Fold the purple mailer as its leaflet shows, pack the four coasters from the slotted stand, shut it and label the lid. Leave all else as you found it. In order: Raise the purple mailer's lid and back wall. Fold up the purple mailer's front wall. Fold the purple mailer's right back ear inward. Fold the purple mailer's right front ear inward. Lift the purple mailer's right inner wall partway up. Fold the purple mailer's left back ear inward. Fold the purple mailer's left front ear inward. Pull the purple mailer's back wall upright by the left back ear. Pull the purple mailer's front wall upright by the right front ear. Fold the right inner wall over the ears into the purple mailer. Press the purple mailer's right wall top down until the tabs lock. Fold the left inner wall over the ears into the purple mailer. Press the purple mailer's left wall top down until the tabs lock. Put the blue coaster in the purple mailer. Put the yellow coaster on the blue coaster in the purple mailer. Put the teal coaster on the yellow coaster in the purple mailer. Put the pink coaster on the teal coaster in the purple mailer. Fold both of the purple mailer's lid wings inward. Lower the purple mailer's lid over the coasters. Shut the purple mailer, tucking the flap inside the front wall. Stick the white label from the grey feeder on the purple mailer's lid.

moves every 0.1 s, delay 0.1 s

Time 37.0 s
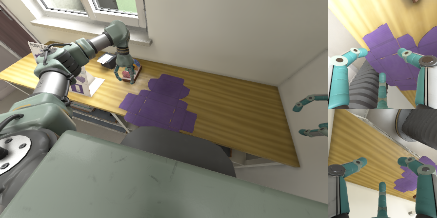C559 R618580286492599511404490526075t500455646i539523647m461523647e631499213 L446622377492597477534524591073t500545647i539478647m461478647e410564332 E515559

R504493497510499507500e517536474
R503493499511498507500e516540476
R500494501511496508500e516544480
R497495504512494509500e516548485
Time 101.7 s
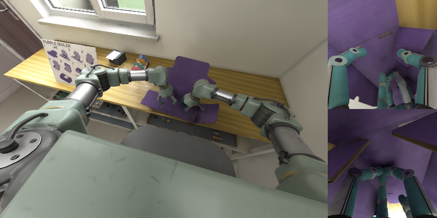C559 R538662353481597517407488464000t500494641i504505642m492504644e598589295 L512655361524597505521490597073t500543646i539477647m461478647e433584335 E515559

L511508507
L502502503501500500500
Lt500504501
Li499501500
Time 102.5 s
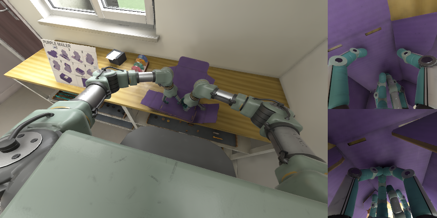C559 R538662353481597517407488464000t500494641i504505642m492504644e598589295 L518659364524597505520490597073t500544647i539477646m461478647e440586336 E515559

L484480492
L480472490
L479468490
L481465492t500499500
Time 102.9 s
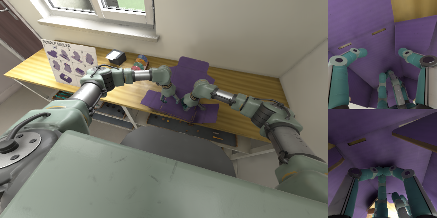C559 R538662353481597517407488464000t500494641i504505642m492504644e598589295 L513652362524597505520489597075t500547647i539478646m461478647e432581336 E515559

L484465494t500498500
L489474497
hold
hold
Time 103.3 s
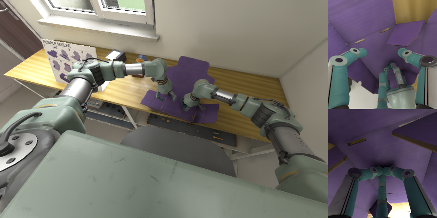C559 R538662353481597517407488464000t500494641i504505642m492504644e598589295 L508641360524597505520489597074t500546647i539478646m461478647e427575337 E515559

hold
hold
hold
hold
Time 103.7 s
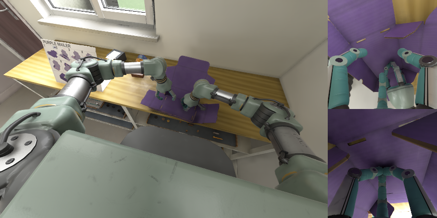C559 R538662353481597517407488464000t500494641i504505642m492504644e598589295 L508641360524597505520490597074t500545647i539478646m461478647e427575337 E515559

L491497496501497494500
L481495492503495488500
L473493488504493483500
L471492487505493481500
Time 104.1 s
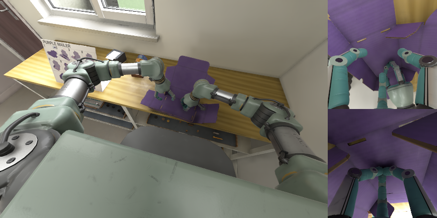C559 R538662353481597517407487464000t500494640i504506642m492504644e598589295 L504640358532594508515486598074t500545647i539478646m461478647e416577332 E515559

L472492487505493481500
L472493488505494482500
L471495486505494482500
L470498483505494483500
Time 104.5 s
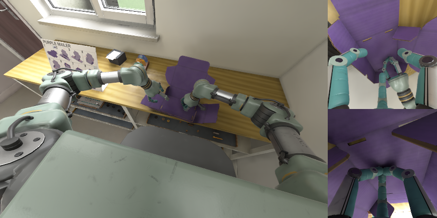C559 R538662353481597517407488464000t500494641i504506642m492504644e598589295 L496637354551585517503478598074t500545647i539478646m461478647e398580320 E515559

L468501478504495487500
L469505476
L479516483501499497500
L492527493
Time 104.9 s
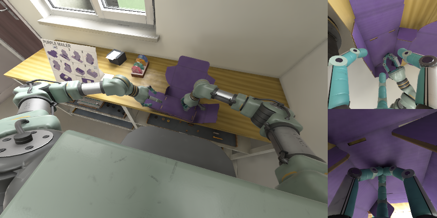C559 R539662353481597517407488465000t500494641i504505642m492504644e598589295 L485638347561576524495474596074t500545647i539478646m461478647e385580308 E515559

L501535500
L505534504
L508520514499503502500
L513504525499507504500
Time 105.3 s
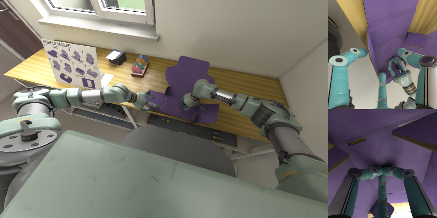C559 R538662353481597517407488465000t500494641i504506642m492504644e598589295 L485649347561575523495474596074t500545647i539478646m461478647e387586308 E515559

L520492531498511506500
L528489528498514507500
L536490520497515507500i501501500
L540493512497516507500
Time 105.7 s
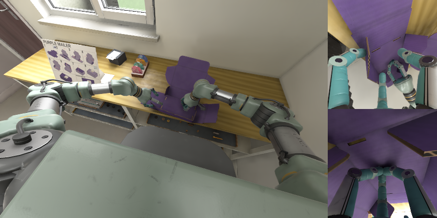C559 R538662353481597517407488465000t500494641i504505642m492504644e598589295 L492648356559580514509477597075t500545647i539476647m461478647e399583320 E515559

L541497503495516508500i499502500
L540501496493515508500i498503500
L537505490491514509500
L532509485489513510500
